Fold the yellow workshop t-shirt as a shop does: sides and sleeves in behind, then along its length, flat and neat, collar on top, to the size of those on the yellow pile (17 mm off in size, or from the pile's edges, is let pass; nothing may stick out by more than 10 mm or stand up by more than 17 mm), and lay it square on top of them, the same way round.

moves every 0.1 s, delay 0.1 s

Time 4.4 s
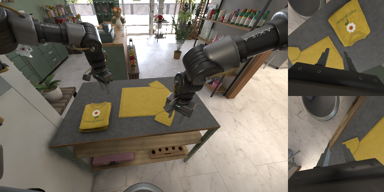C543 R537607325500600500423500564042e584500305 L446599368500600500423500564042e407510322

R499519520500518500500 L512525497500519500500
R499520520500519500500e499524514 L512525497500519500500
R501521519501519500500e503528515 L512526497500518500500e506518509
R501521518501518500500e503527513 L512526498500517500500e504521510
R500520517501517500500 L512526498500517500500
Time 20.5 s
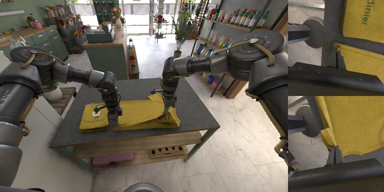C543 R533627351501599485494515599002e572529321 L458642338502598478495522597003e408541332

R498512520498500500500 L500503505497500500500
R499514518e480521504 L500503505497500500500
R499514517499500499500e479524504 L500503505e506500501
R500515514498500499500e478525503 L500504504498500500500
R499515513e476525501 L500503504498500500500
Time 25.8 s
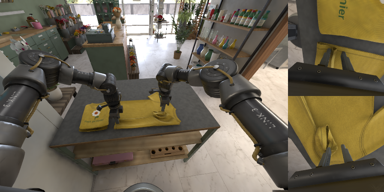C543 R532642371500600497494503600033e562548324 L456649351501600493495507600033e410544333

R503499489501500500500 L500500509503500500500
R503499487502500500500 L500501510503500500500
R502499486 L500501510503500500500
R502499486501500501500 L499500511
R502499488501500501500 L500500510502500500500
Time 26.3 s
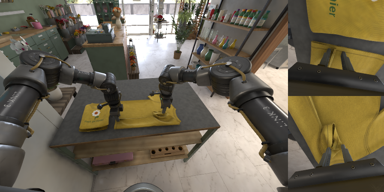C543 R533641365501600499494501600033e570546324 L456649356501600498495502600033e411544334

R502500490 L500500510
R501500492 L500500510
R500501496 L499500509
R500502498 L499500508
R500505499 L500498507
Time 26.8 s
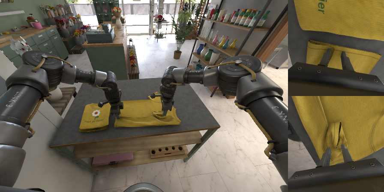C543 R533641361500600500494500600033e575545323 L456649361501600500495500600033e412545334

R500506499 L500495507
R501507499 L500492507
R501508499 L500490507e505490500
R500510499 L500488506e502488499
R500510500 L499487505
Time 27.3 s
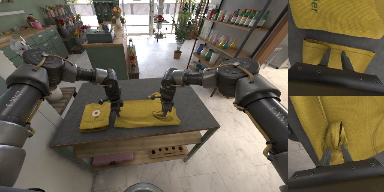C543 R534644360500600500494500600033e575547323 L456646364501600500495500600033e413543334

L499491503
R500502500
L500500500
hold
hold
R500501500500500500496
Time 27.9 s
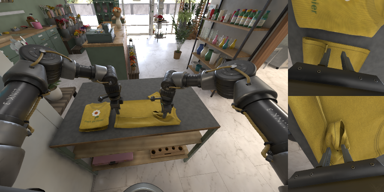C543 R533647360500600500494500600033e574549323 L455643366501600500495500600033e414540334

R500502500
R499503500
R499502501500500500496
hold
R500500500500500500496
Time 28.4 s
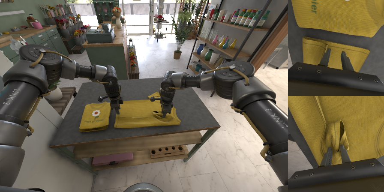C543 R533648361500600500494500600026e574550324 L455643366501600500495500600033e414540334

hold
R500500500500500500496
R500500500
R500500500500500500496
hold
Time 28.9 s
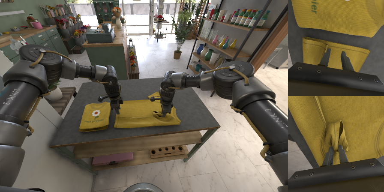C543 R533648361500600500494500600014e574550324 L455643366501600500495500600033e414540334

R500500500500500500496
hold
R500500499500500500497
hold
R500500500500500500497
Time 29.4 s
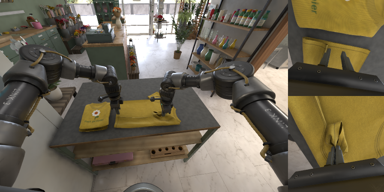C543 R533648361500600500494500600003e574550324 L455643366501600500495500600033e414540334

hold
hold
hold
R500497502
R500494505500500500506
R499492507
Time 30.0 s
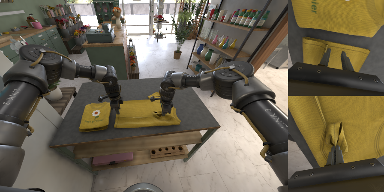C543 R533647361500600500494500600002e573550324 L455643366501600500495500600033e414540334

R499493508
R499495508
R500497508
R500498508
R500499509
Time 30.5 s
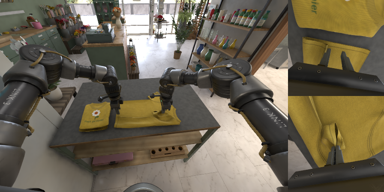C543 R533645365500600500495500600003e571548324 L456643366501600500495500600033e414540334

R500500510
R500501510
R500500511
R499500511
R499501512
